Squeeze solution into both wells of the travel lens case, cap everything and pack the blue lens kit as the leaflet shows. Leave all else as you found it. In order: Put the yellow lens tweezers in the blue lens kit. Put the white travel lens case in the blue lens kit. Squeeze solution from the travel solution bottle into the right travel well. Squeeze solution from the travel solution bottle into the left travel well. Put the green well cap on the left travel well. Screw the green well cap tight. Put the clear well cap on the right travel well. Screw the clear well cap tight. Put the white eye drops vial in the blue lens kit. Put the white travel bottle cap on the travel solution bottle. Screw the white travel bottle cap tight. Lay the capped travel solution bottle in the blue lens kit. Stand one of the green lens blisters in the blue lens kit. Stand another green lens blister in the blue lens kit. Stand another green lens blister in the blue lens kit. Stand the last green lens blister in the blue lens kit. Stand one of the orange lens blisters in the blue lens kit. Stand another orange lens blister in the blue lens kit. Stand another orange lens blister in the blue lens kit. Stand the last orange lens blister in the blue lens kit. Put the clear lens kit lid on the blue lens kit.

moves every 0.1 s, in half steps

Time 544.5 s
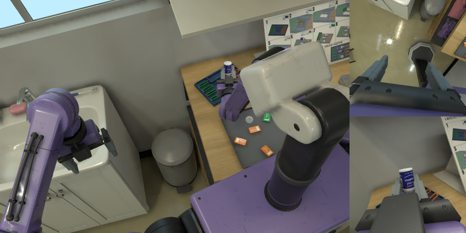C555 R525724461507503600600500493030e545645384 L426658331500600500592500539094e405643260

hold
hold
hold
hold
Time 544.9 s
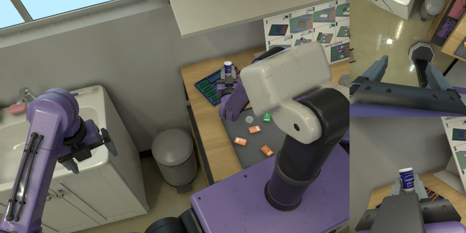C555 R525724461507503600600500493030e545645384 L426658331500600500592500539094e405643260

hold
hold
hold
hold
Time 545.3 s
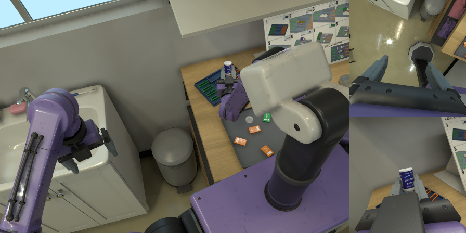C555 R525724461507503600600500493030e545645384 L426658331500600500592500539094e405643260

hold
hold
hold
hold
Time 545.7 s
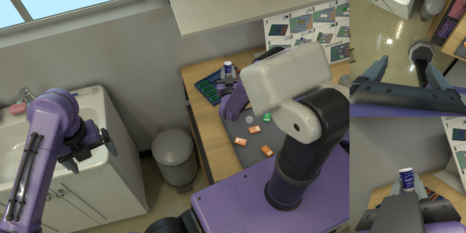C555 R525724461507503600600500493030e545645384 L426658331500600500592500539094e405643260

hold
hold
hold
hold
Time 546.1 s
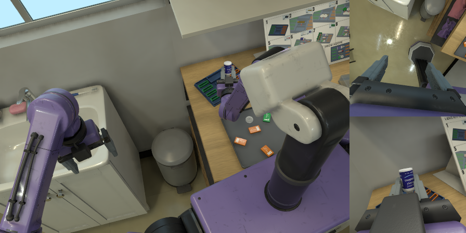C555 R525724461507503600600500493030e545645384 L426658331500600500592500539094e405643260

hold
hold
hold
hold
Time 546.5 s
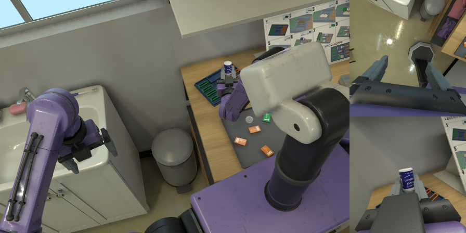C555 R525724461507503600600500493030e545645384 L426658331500600500592500539094e405643260

hold
hold
hold
hold
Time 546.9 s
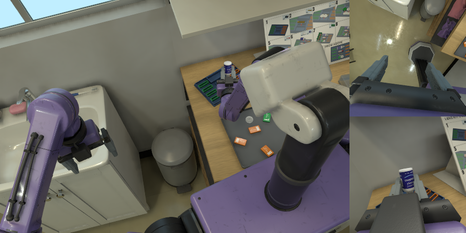C555 R525724461507503600600500493030e545645384 L426658331500600500592500539094e405643260

hold
hold
hold
hold
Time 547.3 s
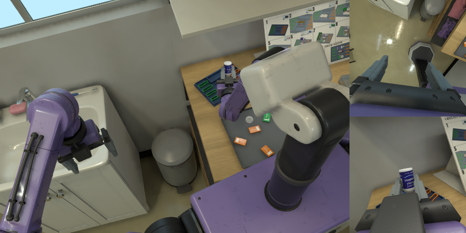C555 R525724461507503600600500493030e545645384 L426658331500600500592500539094e405643260

hold
hold
hold
hold
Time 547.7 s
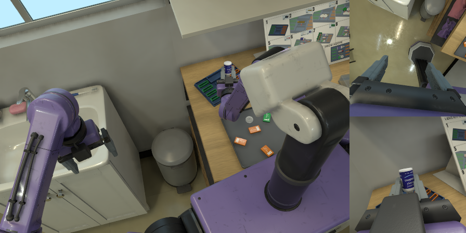C555 R525724461507503600600500493030e545645384 L426658331500600500592500539094e405643260

hold
hold
hold
hold
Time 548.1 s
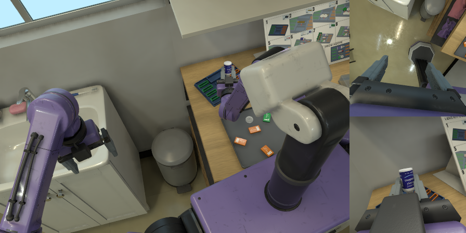C555 R525724461507503600600500493030e545645384 L426658331500600500592500539094e405643260

hold
hold
hold
hold
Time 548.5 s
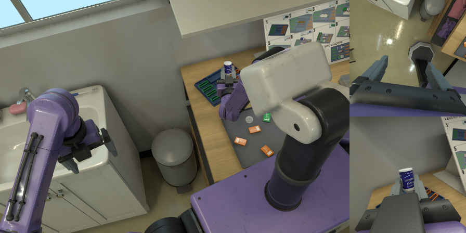C555 R525724461507503600600500493030e545645384 L426658331500600500592500539094e405643260

hold
hold
hold
hold
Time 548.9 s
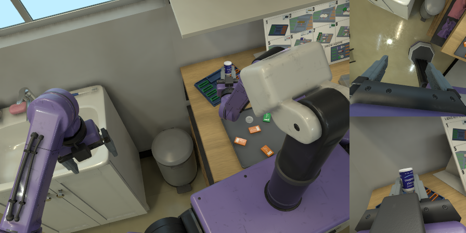C555 R525724461507503600600500493030e545645384 L426658331500600500592500539094e405643260

hold
hold
hold
hold
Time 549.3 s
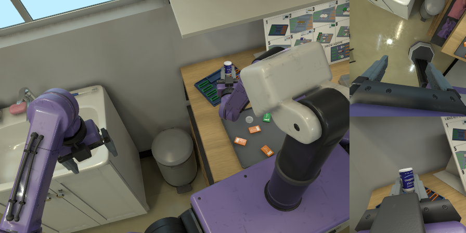C555 R525724461507503600600500493030e545645384 L426658331500600500592500539094e405643260

hold
hold
hold
hold
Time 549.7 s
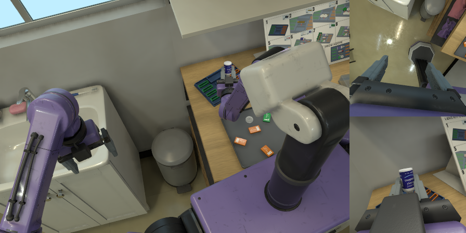C555 R525724461507503600600500493030e545645384 L426658331500600500592500539094e405643260

hold
hold
hold
hold
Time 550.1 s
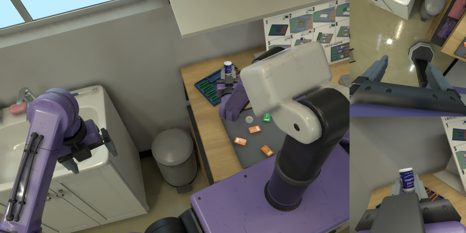C555 R525724461507503600600500493030e545645384 L426658331500600500592500539094e405643260

hold
hold
hold
hold
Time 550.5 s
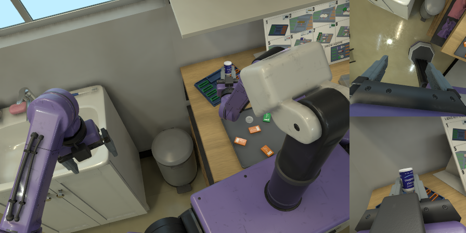C555 R525724461507503600600500493030e545645384 L426658331500600500592500539094e405643260

hold
hold
hold
hold
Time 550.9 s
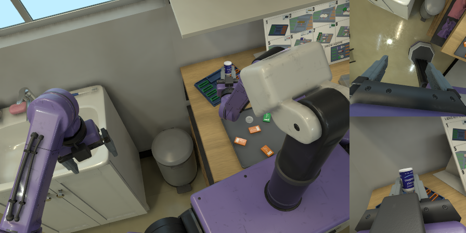C555 R525724461507503600600500493030e545645384 L426658331500600500592500539094e405643260

hold
hold
hold
hold
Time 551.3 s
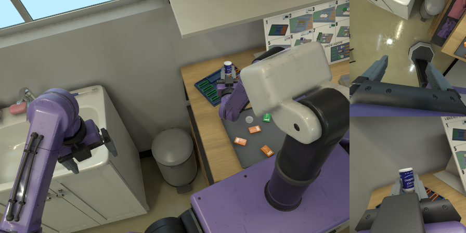C555 R525724461507503600600500493030e545645384 L426658331500600500592500539094e405643260

hold
hold
hold
hold
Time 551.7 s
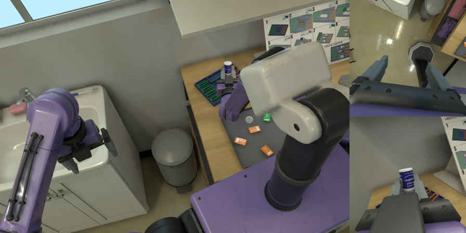C555 R525724461507503600600500493030e545645384 L426658331500600500592500539094e405643260

hold
hold
hold
hold
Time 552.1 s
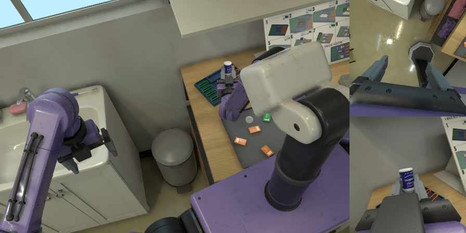C555 R525724461507503600600500493030e545645384 L426658331500600500592500539094e405643260

hold
hold
hold
hold
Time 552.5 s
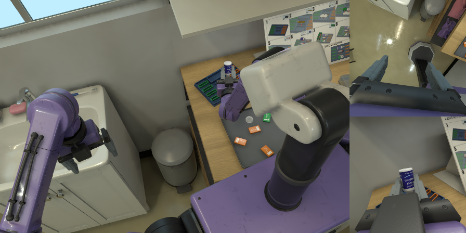C555 R525724461507503600600500493030e545645384 L426658331500600500592500539094e405643260

hold
hold
hold
hold
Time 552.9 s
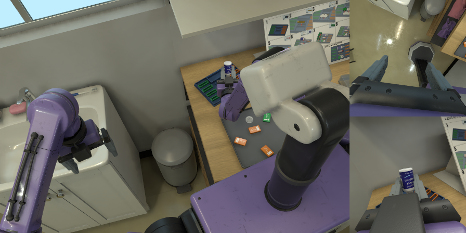C555 R525724461507503600600500493030e545645384 L426658331500600500592500539094e405643260

hold
hold
hold
hold
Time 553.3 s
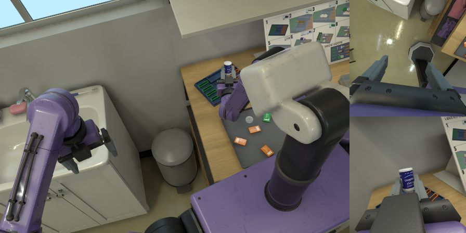C555 R525724461507503600600500493030e545645384 L426658331500600500592500539094e405643260

hold
hold
hold
hold
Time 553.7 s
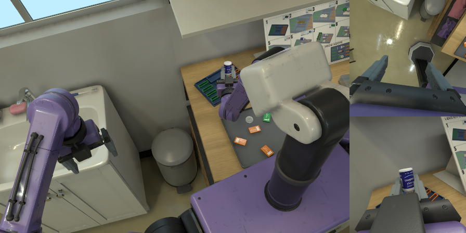C555 R525724461507503600600500493030e545645384 L426658331500600500592500539094e405643260

hold
hold
hold
hold
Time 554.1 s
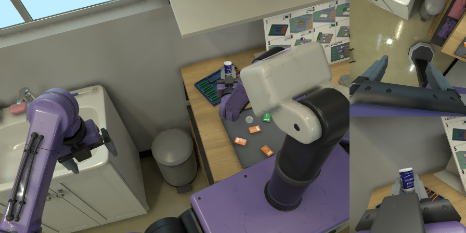C555 R525724461507503600600500493030e545645384 L426658331500600500592500539094e405643260

hold
hold
hold
hold
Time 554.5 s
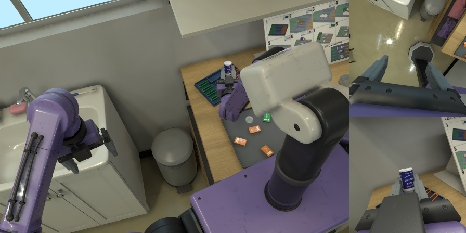C555 R525724461507503600600500493030e545645384 L426658331500600500592500539094e405643260

hold
hold
hold
hold
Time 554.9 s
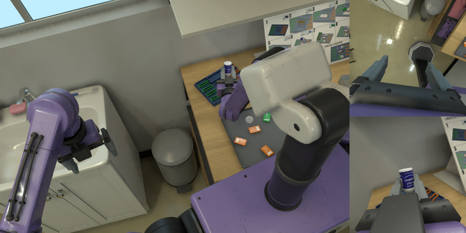C555 R525724461507503600600500493030e545645384 L426658331500600500592500539094e405643260

hold
hold
hold
hold
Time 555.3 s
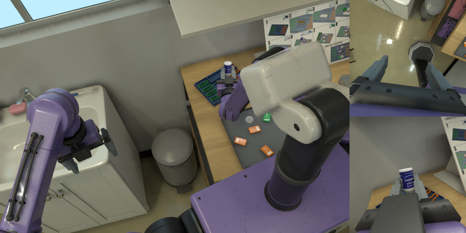C555 R525724461507503600600500493030e545645384 L426658331500600500592500539094e405643260

hold
hold
hold
hold
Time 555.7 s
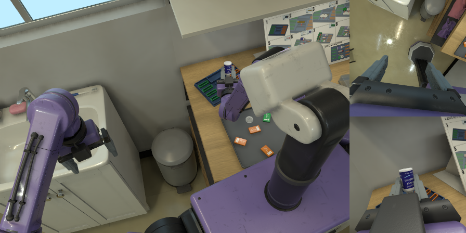C555 R525724461507503600600500493030e545645384 L426658331500600500592500539094e405643260

hold
hold
hold
hold
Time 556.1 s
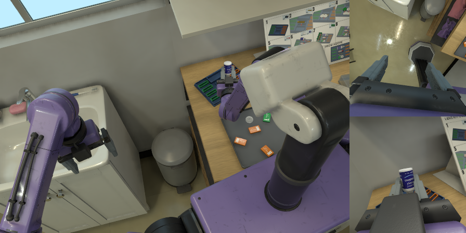C555 R525724461507503600600500493030e545645384 L426658331500600500592500539094e405643260

hold
hold
hold
hold
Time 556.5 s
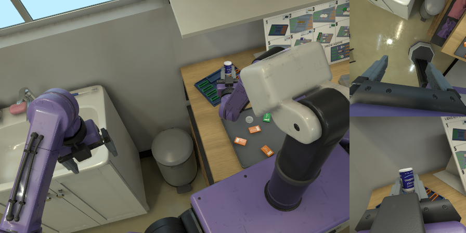C555 R525724461507503600600500493030e545645384 L426658331500600500592500539094e405643260

hold
hold
hold
hold
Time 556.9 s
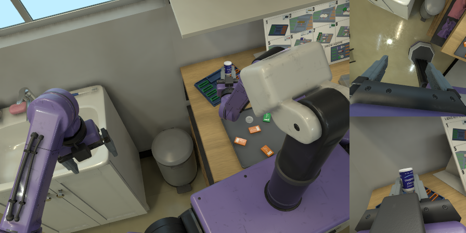C555 R525724461507503600600500493030e545645384 L426658331500600500592500539094e405643260

hold
hold
hold
hold
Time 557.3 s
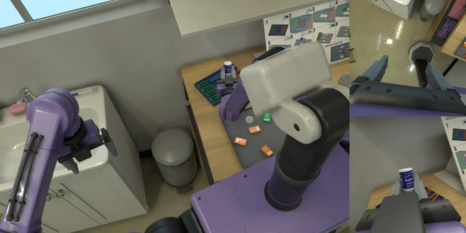C555 R525724461507503600600500493030e545645384 L426658331500600500592500539094e405643260

hold
hold
hold
hold
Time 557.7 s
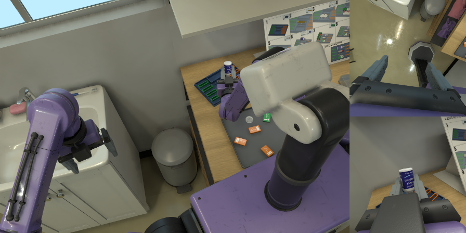C555 R525724461507503600600500493030e545645384 L426658331500600500592500539094e405643260

hold
hold
hold
hold
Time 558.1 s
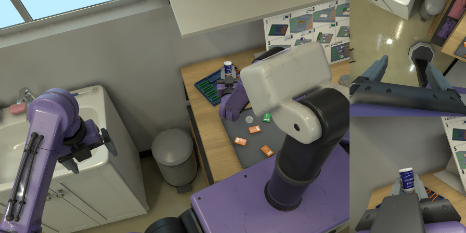C555 R525724461507503600600500493030e545645384 L426658331500600500592500539094e405643260

hold
hold
hold
hold
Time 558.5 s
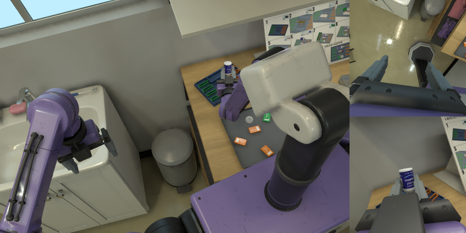C555 R525724461507503600600500493030e545645384 L426658331500600500592500539094e405643260

hold
hold
hold
hold
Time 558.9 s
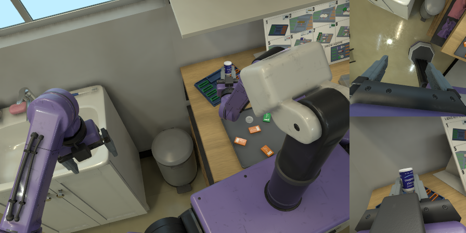C555 R525724461507503600600500493030e545645384 L426658331500600500592500539094e405643260

hold
hold
hold
hold
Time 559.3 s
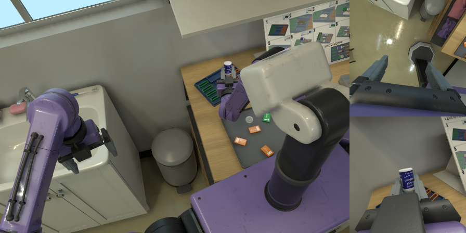C555 R525724461507503600600500493030e545645384 L426658331500600500592500539094e405643260

hold
hold
hold
hold
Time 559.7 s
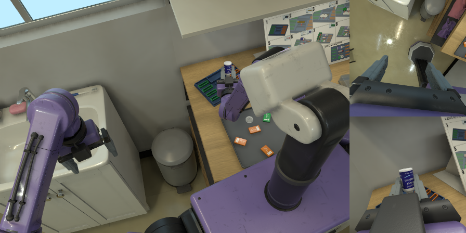C555 R525724461507503600600500493030e545645384 L426658331500600500592500539094e405643260

hold
hold
hold
hold
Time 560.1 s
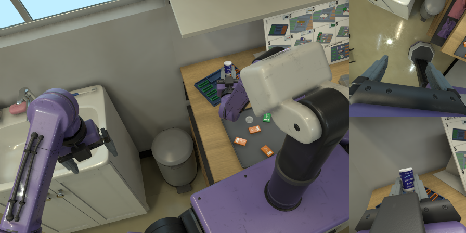C555 R525724461507503600600500493030e545645384 L426658331500600500592500539094e405643260

hold
hold
hold
hold
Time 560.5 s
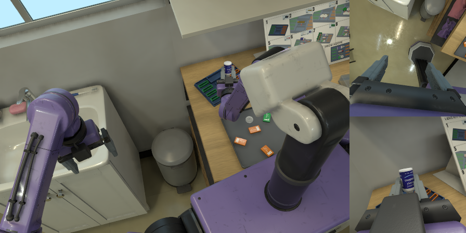C555 R525724461507503600600500493030e545645384 L426658331500600500592500539094e405643260

hold
hold
hold
hold
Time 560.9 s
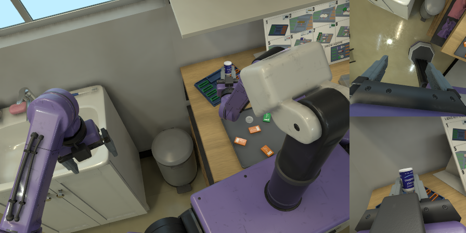C555 R525724461507503600600500493030e545645384 L426658331500600500592500539094e405643260

hold
hold
hold
hold
